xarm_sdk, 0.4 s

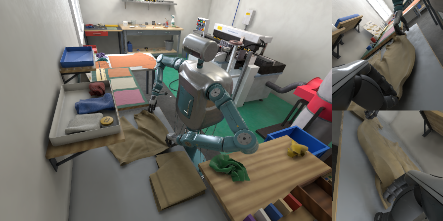R 302 -233 16, 5 5 -100, 72 69 7, 33, tips 15 21 124, 21 69 126, 4 70 126. L 329 205 51, 10 -18 -98, -45 87 -21, 0, tips 16 -32 123, 21 -42 123, 5 -42 123. Base. Camera 678 831 860, -35 -73 -59, -92 38 7
right.set_servo_cartesian([301.9, -232.7, 16.3, 175.9, 0.1, 133.7])
right.set_gripper_position(293)
right.move_thumb(14.8, 21.3, 124.1)
right.move_index(20.7, 68.8, 125.5)
right.move_middle(4.4, 70.0, 125.6)
left.set_servo_cartesian([329.0, 204.6, 51.4, -168.0, -0.1, -152.3])
left.set_gripper_position(0)
left.move_thumb(15.6, -32.4, 123.1)
left.move_index(20.6, -42.2, 122.6)
left.move_middle(5.0, -41.8, 122.9)
base.move(0.0, 0.0, 0.0)

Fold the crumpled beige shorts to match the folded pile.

right.set_servo_cartesian([307.7, -228.7, 12.8, 173.5, 0.0, 133.6])
right.set_gripper_position(106)
right.move_thumb(14.8, 26.3, 123.9)
right.move_index(20.7, 59.3, 125.6)
right.move_middle(4.4, 61.5, 125.3)
left.set_servo_cartesian([329.5, 204.8, 51.7, -168.0, -0.1, -152.3])
left.move_thumb(18.4, -58.0, 112.0)
left.move_index(18.0, -26.9, 113.7)
left.move_middle(4.9, -36.3, 119.7)
base.move(-0.2, 0.0, 0.0)
